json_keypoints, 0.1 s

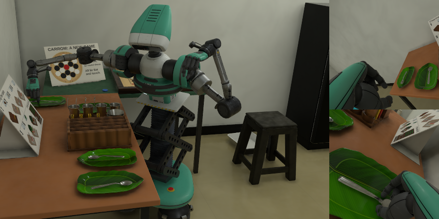R 374 -649 19, -6 8 -100, 74 67 1, 8, tips 15 31 124, 15 64 126, 6 44 74, -10 40 66, -21 39 59. L 370 330 350, 47 -9 -88, -87 14 -48, 8, tips 15 -30 125, 15 -63 126, 7 -44 74, -10 -40 66, -21 -39 59. Base. Camera 1864 1038 816, -82 -45 -36, -49 87 4
{"right": {"points": [381.2, -658.7, 138.2, 363.8, -658.7, 18.7, 384.6, -639.8, 19.0], "thumb": [15.1, 30.9, 124.5], "index": [15.4, 64.1, 125.8], "middle": [6.3, 44.1, 74.3], "ring": [-10.2, 40.1, 66.0], "little": [-21.4, 39.3, 59.2]}, "left": {"points": [313.6, 340.2, 455.5, 357.6, 331.9, 343.3, 382.1, 327.8, 356.8], "thumb": [14.7, -30.1, 124.6], "index": [15.1, -63.3, 125.5], "middle": [6.7, -43.5, 73.9], "ring": [-10.2, -40.2, 66.2], "little": [-21.4, -39.2, 59.2]}, "base": [0.0, 0.0, 0.000]}

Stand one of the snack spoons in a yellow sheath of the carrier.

{"right": {"points": [381.3, -658.7, 137.8, 366.5, -656.3, 18.3, 382.3, -642.0, 18.5], "thumb": [15.1, 35.8, 124.5], "index": [15.9, 57.7, 125.8], "ring": [-10.2, 40.2, 65.9], "little": [-21.1, 39.3, 59.3]}, "left": {"points": [313.8, 340.0, 455.3, 357.7, 331.7, 343.0, 382.4, 327.6, 356.6], "thumb": [14.7, -30.3, 124.6], "index": [14.8, -64.0, 125.6], "middle": [6.6, -43.5, 74.0], "ring": [-10.2, -40.2, 65.9], "little": [-21.5, -39.6, 58.7]}}
